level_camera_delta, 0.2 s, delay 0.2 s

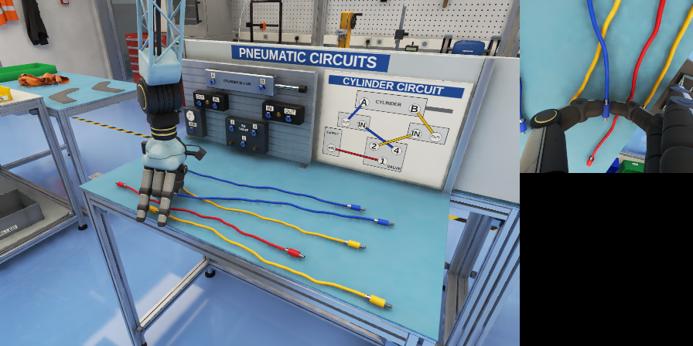R -243 455 709, -5 100 1, -23 0 -97, 5, tips 0 -16 156, 30 109 170, 0 13 159, -30 103 174. Base. Camera 1268, 0 48 88, 100 1 0

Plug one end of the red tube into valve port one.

R500509500500500500495t500523485i500499501m500465473r500505497 B500500500
